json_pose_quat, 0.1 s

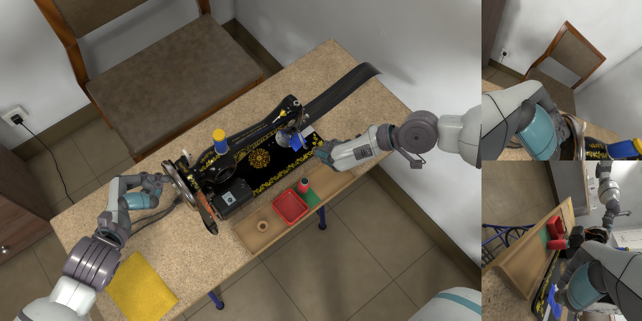R 589 -367 830, 70 0 -71, 2 100 3, 0, tips 21 46 153, 25 70 155, 9 55 92. L 719 29 945, -2 -93 -38, -95 -10 30, 0, tips 30 -54 100, 29 -45 146, 8 -54 93. Base. Camera 324 61 1800, 35 -21 -91, -59 -81 -3
{"right": {"position": [0.589, -0.367, 0.830], "rotation": [0.381, 0.015, 0.925, 0.009], "gripper": 0.000, "thumb": [0.021, 0.046, 0.153], "index": [0.025, 0.070, 0.155], "middle": [0.009, 0.055, 0.092]}, "left": {"position": [0.719, 0.029, 0.945], "rotation": [0.457, 0.670, -0.490, 0.321], "gripper": 0.000, "thumb": [0.030, -0.054, 0.100], "index": [0.029, -0.045, 0.146], "middle": [0.008, -0.054, 0.093]}, "base": [0.000, 0.000, 0.000]}

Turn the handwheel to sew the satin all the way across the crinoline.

{"right": {"rotation": [0.381, 0.015, 0.925, 0.010], "middle": [0.009, 0.055, 0.093]}, "left": {"position": [0.736, 0.023, 0.898], "rotation": [0.455, 0.670, -0.490, 0.321], "thumb": [0.030, -0.055, 0.099], "index": [0.027, -0.050, 0.149]}}
